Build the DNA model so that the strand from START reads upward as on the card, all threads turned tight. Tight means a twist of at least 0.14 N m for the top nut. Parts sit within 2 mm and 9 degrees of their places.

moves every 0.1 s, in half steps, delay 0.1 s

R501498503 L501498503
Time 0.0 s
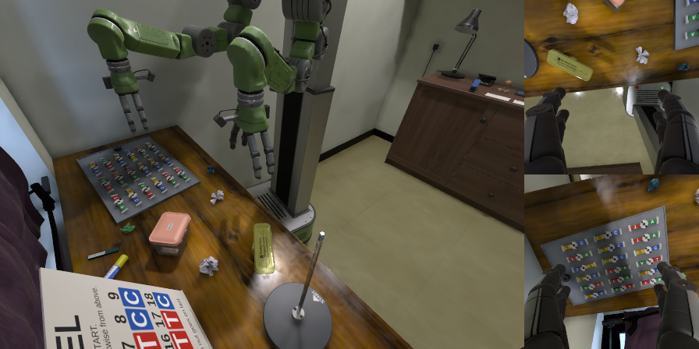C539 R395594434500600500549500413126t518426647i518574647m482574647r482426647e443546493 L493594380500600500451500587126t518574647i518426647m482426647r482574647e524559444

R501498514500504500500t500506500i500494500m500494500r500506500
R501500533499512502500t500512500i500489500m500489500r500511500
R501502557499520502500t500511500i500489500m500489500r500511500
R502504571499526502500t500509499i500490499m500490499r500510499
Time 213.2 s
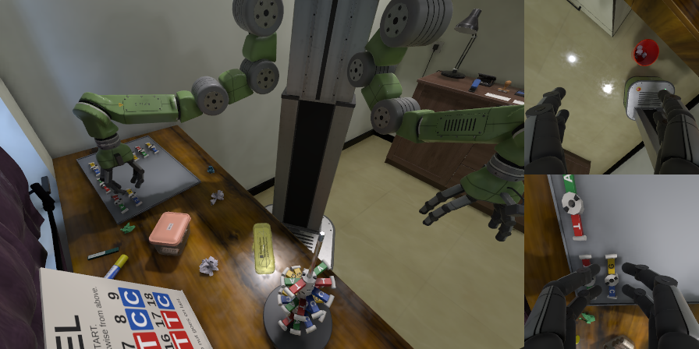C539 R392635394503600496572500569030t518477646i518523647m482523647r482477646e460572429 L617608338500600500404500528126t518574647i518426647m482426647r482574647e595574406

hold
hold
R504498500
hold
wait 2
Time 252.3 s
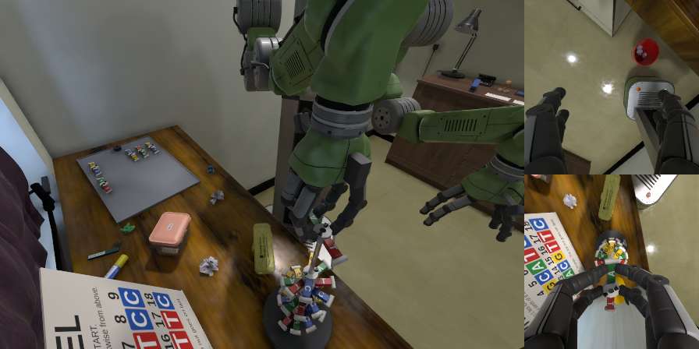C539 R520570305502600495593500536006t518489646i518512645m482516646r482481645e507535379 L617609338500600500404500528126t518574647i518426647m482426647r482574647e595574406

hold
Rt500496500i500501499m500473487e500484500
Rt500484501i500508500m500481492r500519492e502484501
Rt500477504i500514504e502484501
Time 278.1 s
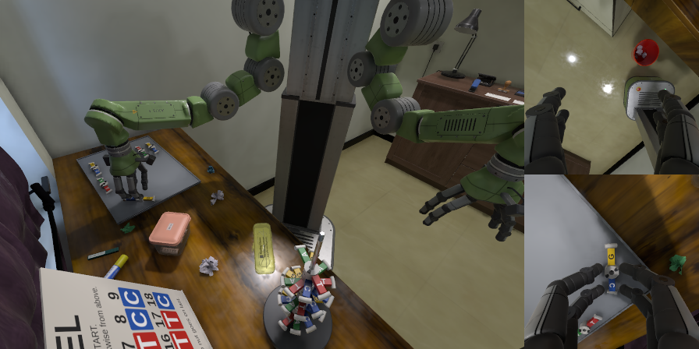C539 R402635388500600500502500400022t518481646i518519647m482519647r482481647e468576429 L617608338500600500404500528126t518574647i518426647m482426647r482574647e595574406

R502528501
R501526503
R501516503
R501508503
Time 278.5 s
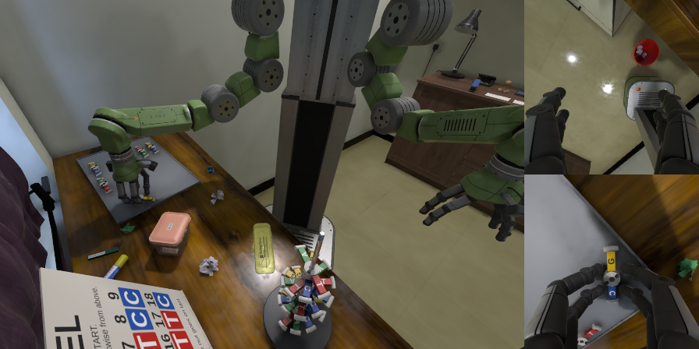C539 R402641388500600500502500400022t518481646i518519647m482519647r482480647e467578428 L617608338500600500404500528126t518574647i518426647m482426647r482574647e595574406

R502502501
hold
hold
R500500500t500505500i500495500m500495500r500505500
hold
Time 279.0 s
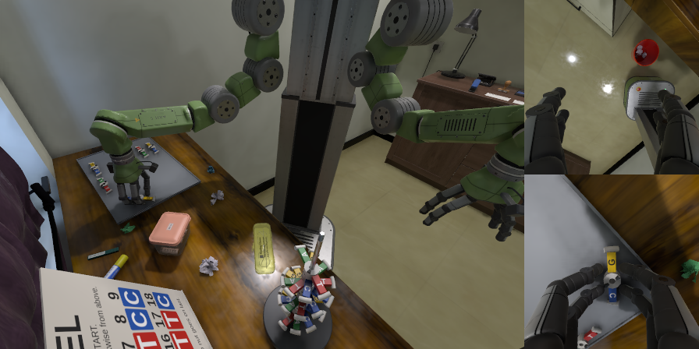C539 R402642389500600500502500400022t518481646i518519647m482519647r482480647e468578429 L617608338500600500404500528126t518574647i518426647m482426647r482574647e595574406

Rt500505500i500495500m500495500r500506500
R502500501500498500500t500505500i500495500m500495500r500506500
Rt500505500i500495500m500495500r500505500
Rt500505500i500495500m500495500r500506500
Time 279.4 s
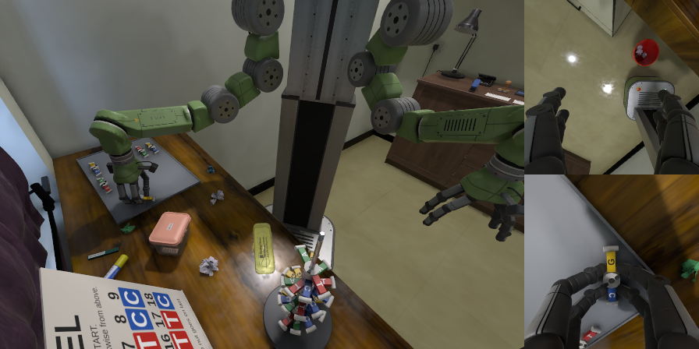C539 R402642388500600500502500400011t518487647i518514647m482514647r482486647e468578428 L617608338500600500404500528126t518574647i518426647m482426647r482574647e595574406

Rt500505498i500492497m500492497r500508497
Rt500514493i500478489m500479489r500522489
Rt500522487i500466479m500467479r500533479
Rt500524485i500465477m500465477r500535477
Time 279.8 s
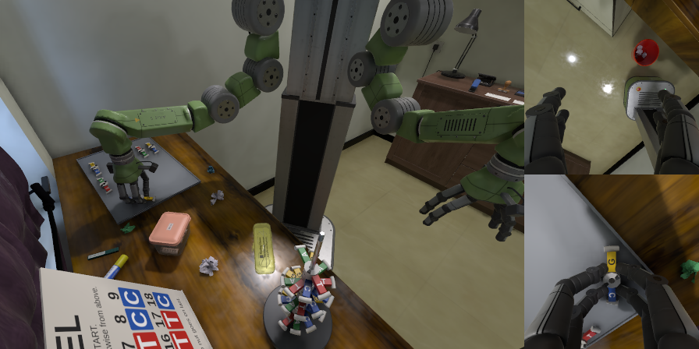C539 R402642388500600500503500400007t518489647i518512647m482512647r482489647e468578428 L617608338500600500404500528126t518574647i518426647m482426647r482574647e595574406

R499494502t500523486i500465478m500466478r500534478
R501488503
R502476501t500523487
R503464499
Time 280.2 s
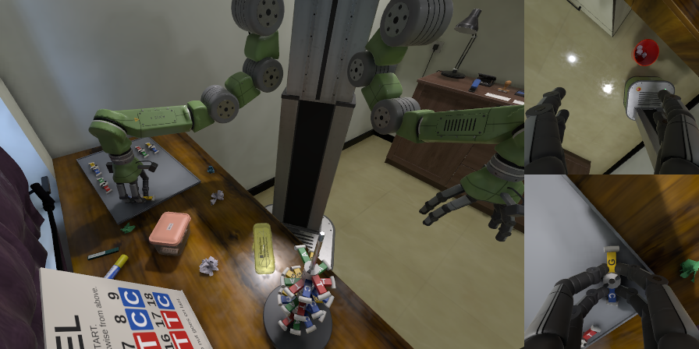C539 R402641388500600500503500400005t518490646i518511646m482511646r482490646e468578428 L617608338500600500404500528126t518574647i518426647m482426647r482574647e595574406

R512454488
R524450475500504500500
R535444461499506502500
R545438448499508502500
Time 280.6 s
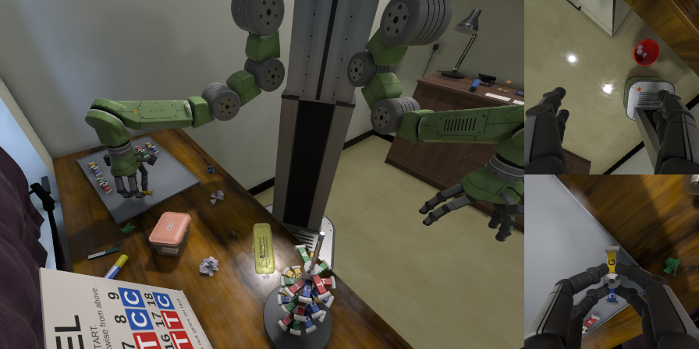C539 R404633386500600500502500400005t518490646i518511646m482511646r482490646e469575428 L617608338500600500404500528126t518574647i518426647m482426647r482574647e595574406

R558434439500510500500
R564430431500512500500
R570428426500512500500
R573428420500514500500
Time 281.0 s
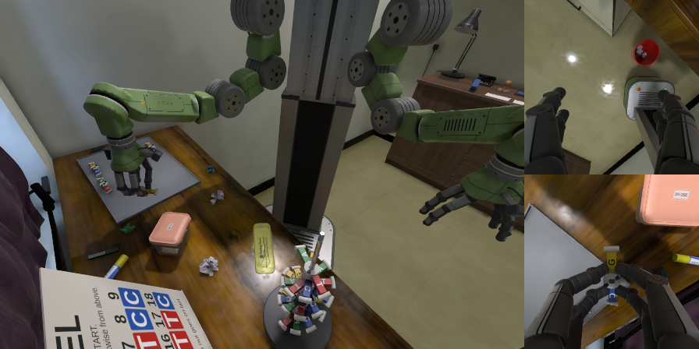C539 R415619373498600500495500400005t518490646i518511646m482511646r482490646e473571424 L617608338500600500404500528126t518574647i518426647m482426647r482574647e595574406

R575428417500514500500
R578428416500516500500
R581428416500516500500
R583428417500516500500
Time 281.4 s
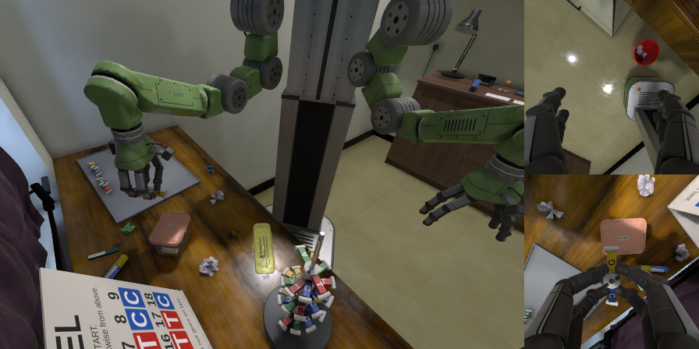C539 R431604356497600500484500401005t518490646i518511646m482511646r482490646e475564416 L617608338500600500404500528126t518574647i518426647m482426647r482574647e595574406

R584430418500518500500
R586432419498518499500
R588434422498518499500
R590434423499518497500
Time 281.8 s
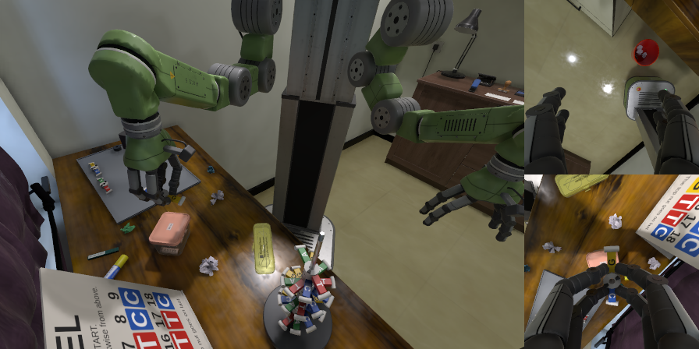C539 R450589338496600501471500404005t518490646i518511646m482511646r482490646e479554404 L617608338500600500404500528126t518574647i518426647m482426647r482574647e595574406

R594434426499516497500
R596438429497516498500
R601440432497516498500
R604442436498516496500
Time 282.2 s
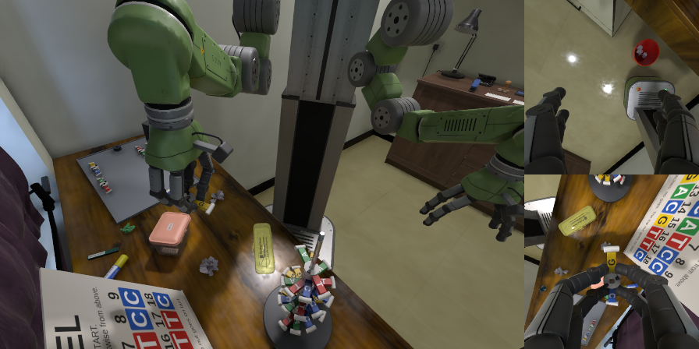C539 R470576321497600502459500409005t518490646i518511646m482511646r482490646e485541391 L617608338500600500404500528126t518574647i518426647m482426647r482574647e595574406

R607448443497516498500
R608454448497514498500
R607466457497514498500
R604478467497512498500
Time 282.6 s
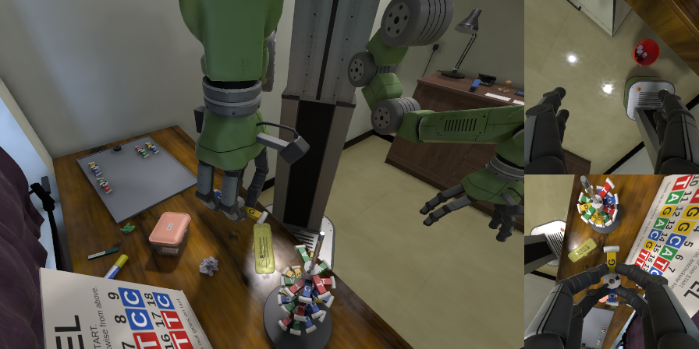C539 R493565309499600501449501414005t518490646i518511646m482511646r482490646e495529380 L617608338500600500404500528126t518574647i518426647m482426647r482574647e594574406

R596496476497510498500
R586506481497508498500
R569514486498508499500
R552516491498506499500
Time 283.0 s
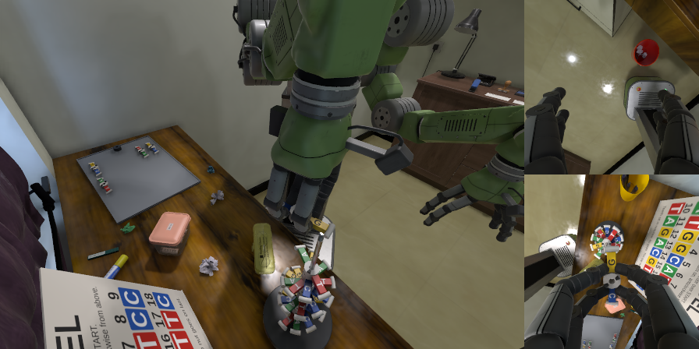C539 R514563302499600501442500418005t518490646i518511646m482511646r482490646e505528374 L618609338500600500404500528126t518574647i518426647m482426647r482574647e594574406

R527514498
R506510501
R496506502
hold
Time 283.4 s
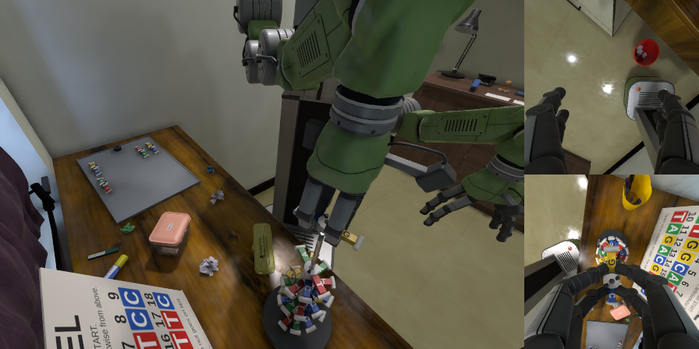C539 R521566301499600501440500420005t518490646i518511646m482511646r482490646e509531372 L618609338500600500404500528126t518574647i518426647m482426647r482574647e594574406

R498498503498500499500
hold
hold
hold
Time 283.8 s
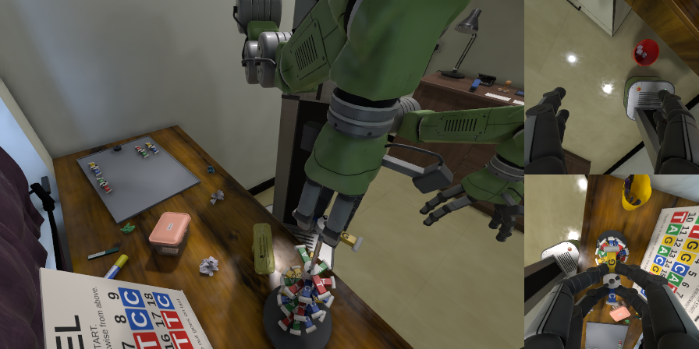C539 R521566301500600500440500420005t518490646i518511646m482511646r482490646e509532372 L617608338500600500404500528126t518574647i518426647m482426647r482574647e594574406

hold
R495500504
R494500506
hold
R497498505
hold
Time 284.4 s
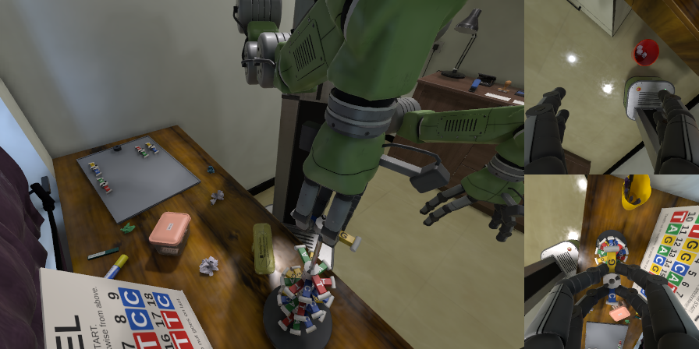C539 R521566301500600500440500420005t518490646i518511646m482511646r482490646e508532372 L617608338500600500404500528126t518574647i518426647m482426647r482574647e594574406

hold
R498502503500498500500
R498504503500496500500
R498508503
R498510503
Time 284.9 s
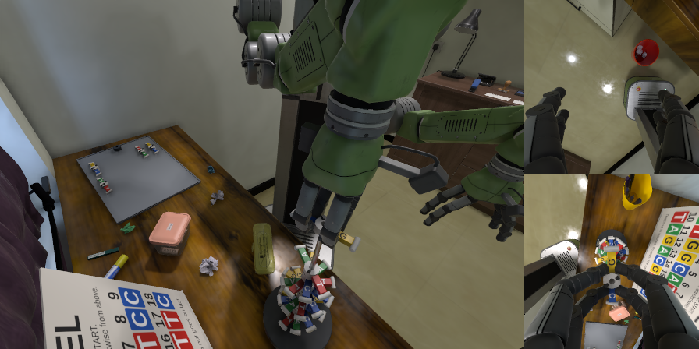C539 R521567301500600500441500419005t518490646i518511646m482511646r482490646e508532372 L617609338500600500404500528126t518574647i518426647m482426647r482574647e594574406

R498514503
R498514503
R498512503
hold
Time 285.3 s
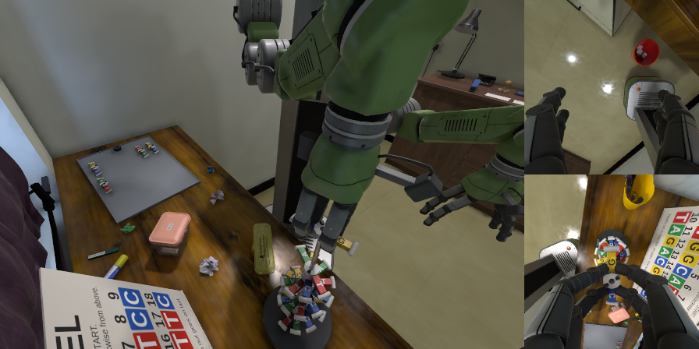C539 R521570301500600500441500419005t518490646i518511646m482511646r482490646e508535372 L618609338500600500404500528126t518574647i518426647m482426647r482574647e595574406

hold
hold
R498508503
R498518503
R498534503
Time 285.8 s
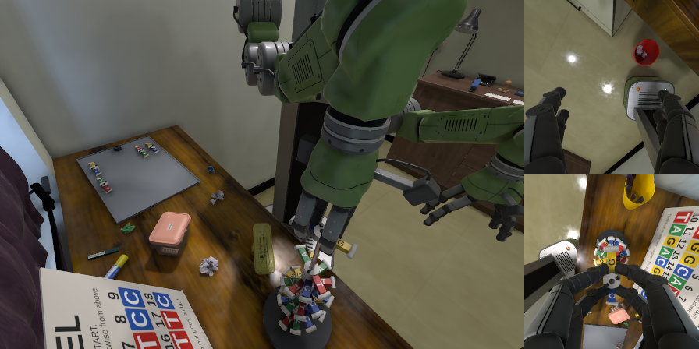C539 R521571301500600500441500419005t518490646i518511646m482511646r482490646e508536372 L618608338500600500404500528126t518574647i518426647m482426647r482574647e595574406

R497552505e498536503
R496562502
R498562503
R498554503
